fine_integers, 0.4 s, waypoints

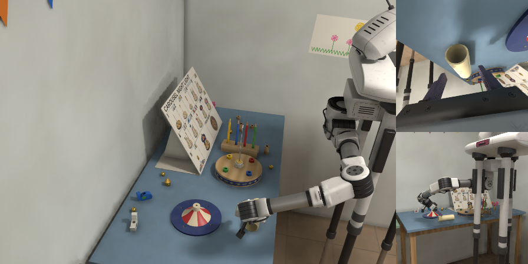R 530 284 874, -6 -70 -71, 100 -8 0, 74. Base. Camera 508 1432 1912, 18 -84 -51, -97 -23 3
53011,28400,87374,18437,16953,-7594,7438,0,0,0

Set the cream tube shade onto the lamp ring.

52743,28243,82943,18437,16951,-7595,7438,-1,-3,0
